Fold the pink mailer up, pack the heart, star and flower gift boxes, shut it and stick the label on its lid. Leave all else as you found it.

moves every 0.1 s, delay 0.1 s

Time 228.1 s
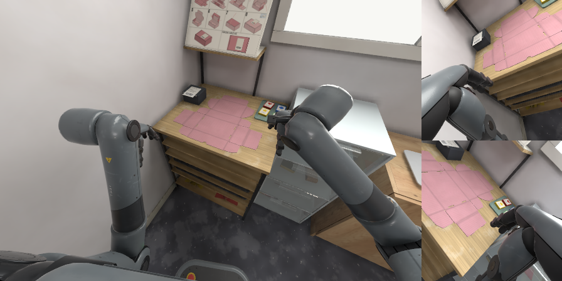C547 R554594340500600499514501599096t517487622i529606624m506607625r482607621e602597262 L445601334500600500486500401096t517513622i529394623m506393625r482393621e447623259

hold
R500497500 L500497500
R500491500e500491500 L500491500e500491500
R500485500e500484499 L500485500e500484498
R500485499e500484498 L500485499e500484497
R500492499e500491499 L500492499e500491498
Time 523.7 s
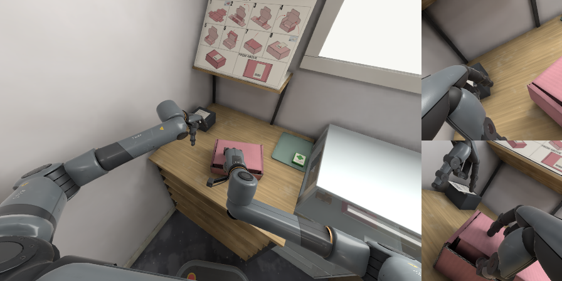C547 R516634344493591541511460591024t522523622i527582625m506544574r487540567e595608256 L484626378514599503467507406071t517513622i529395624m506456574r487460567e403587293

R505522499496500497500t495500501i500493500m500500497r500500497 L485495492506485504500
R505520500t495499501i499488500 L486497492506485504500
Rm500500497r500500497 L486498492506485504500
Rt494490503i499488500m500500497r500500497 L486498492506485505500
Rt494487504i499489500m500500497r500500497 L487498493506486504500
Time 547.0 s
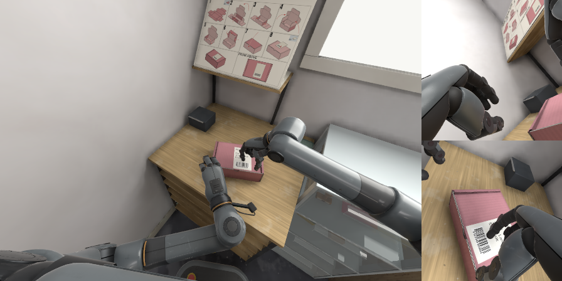C547 R539626341502598481450517585032t517513624i526579625m506544575r487541567e612583263 L498621330474558577519582445021t517472624i525435624m506435624r487460567e429622258

R504483501i500501500
Re503494501
hold
hold
R522497503502503501500t500497500i500503500 L491495504498500499500t500503500i500496500m500496501
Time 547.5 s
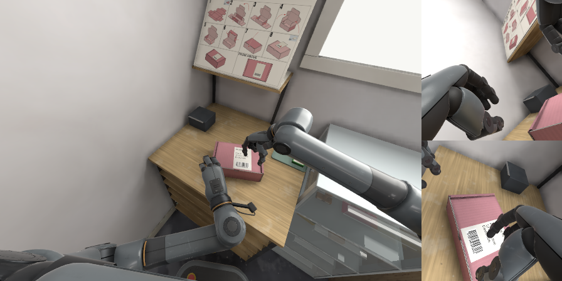C547 R540622341502598481450518585033t517513624i527580625m506544575r487541567e613581264 L498621330474558577519582445021t517472624i525435624m506435624r487460567e429622258

R544493505504505502500t500491500i501508500 L482491508496500499500t500509500i501491500m500491500
R552491506506506503500t500486500i501513500 L480489508495500499500t500514500i501486500m500486500
R551491506506507503500t500484500i501516500 L480489508495500498500t500517500i502484500m500484500
R551491506505507502500t500483498i501513500 L479489509495499498500t500518500i502483500m500483500
R551492506505507502500i501511499 L478490510494499498500t500518500i502483500m500483500
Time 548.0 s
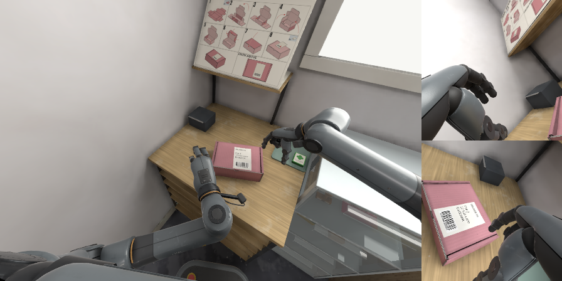C547 R566617345495599490459507591062t516493624i528600625m506544575r487541567e622573249 L488616335475565571522576438060t517491624i527415625m506415625r487460567e421620257

R551492506505506502500 L479490510494500498500t500515500i502483500m500483500e486494501
R547492505505506502500 L481490509496500498500t500516498i501488500m500484500
R529495503 L488493505498500499500
R510498501 Li500496499
hold
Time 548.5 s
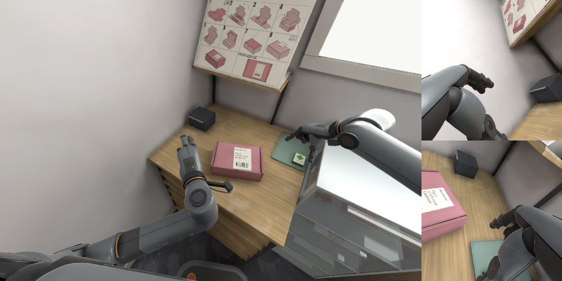C547 R585614347492600497467500594069t516488622i529603624m506544575r487541567e625568240 L480612338477571567524570433096t517512622i529397624m506394625r487460567e416618257

hold
hold
hold
hold
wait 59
R480508503497499499500
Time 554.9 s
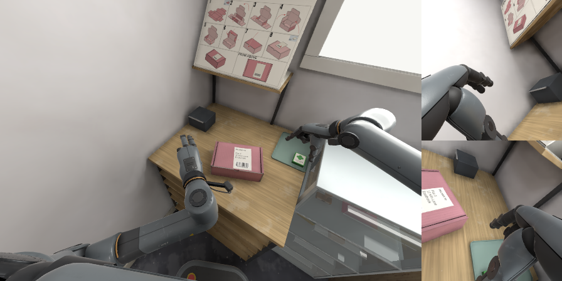C547 R585614347492600497467500594069t516488622i529603624m506544575r487541567e625568240 L480612338477571567524571433096t517513622i529394623m506393625r487460567e416618257

R460516507494497498500
R451519509494496497500
R452519509494495497500
R453519507493495497500
R455519506494496497500
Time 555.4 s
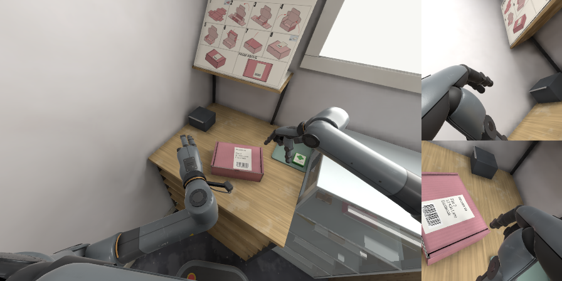C547 R564623350497599486461512591069t516488622i529603624m506544575r487541567e619577254 L480612338477571567524571433096t517513622i529394623m506393625r487460567e416618257

R467519505496498498500
R481518503498499500500
R491517501500499500500
R495515500
R490509502
